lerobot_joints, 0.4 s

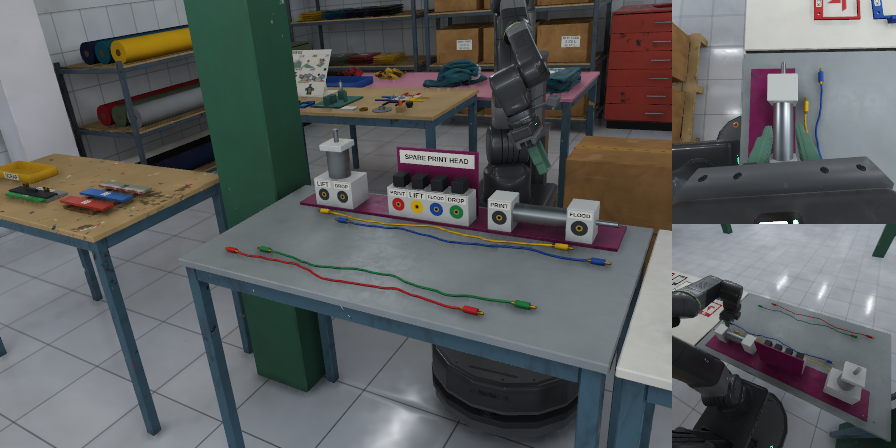R joints -23 5 104 26 64 103, 358 163 193, 0 42 -91, 100 1 0, 32. Torso joints 423. Base. Camera 1778 403 684, -78 -48 -40, -48 87 -11
{"j1.pos": -23.3, "j2.pos": 4.5, "j3.pos": 104.2, "j4.pos": 25.7, "j5.pos": 63.6, "j6.pos": 102.9, "grip.pos": 29, "t1.pos": 423.4, "forward.pos": 0.0, "left.pos": 0.0, "turn_left.pos": 0.0}

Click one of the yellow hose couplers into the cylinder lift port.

{"j1.pos": -23.4, "j2.pos": 4.6, "j3.pos": 104.1, "j4.pos": 25.7, "j5.pos": 63.5, "j6.pos": 103.1, "grip.pos": 29, "t1.pos": 423.4, "forward.pos": 2.2, "left.pos": -41.2, "turn_left.pos": -4.6}
